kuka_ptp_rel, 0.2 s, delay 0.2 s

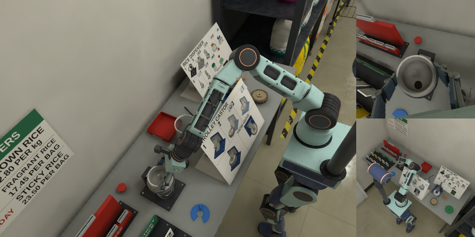R joints -4 56 61 100 -95 42 73, 515 456 1019, 45 36 -82, 61 -79 -1, 99. Torso joints 442. Base. Camera 62 763 2046, 42 -46 -78, -84 -53 -13

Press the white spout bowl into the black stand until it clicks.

PTP_REL {A1 -0.03, A2 0.11, A3 0.02, A4 -0.14, A5 0.16, A6 -0.04, A7 -0.06}
GRIP(89.9)
